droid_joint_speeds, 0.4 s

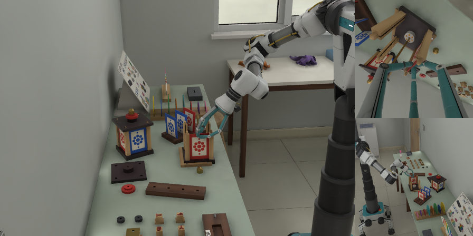R joints 52 44 -93 122 12 -78 -1, 559 -111 134, 61 -1 -79, -1 100 -1, 1, tips 0 -9 199, 5 3 199, -5 2 199. Torso joints 501. Base. Camera 708 1389 872, -4 -92 -40, -100 5 -3

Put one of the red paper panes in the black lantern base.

[0.00, 0.00, 0.00, -0.01, 0.00, 0.01, 0.00, 1.00, 0.000, -0.019, 0.006, 0.010, 0.015, 0.007, -0.012, 0.015, 0.004, 0.000, 0.000, 0.000, 0.000]
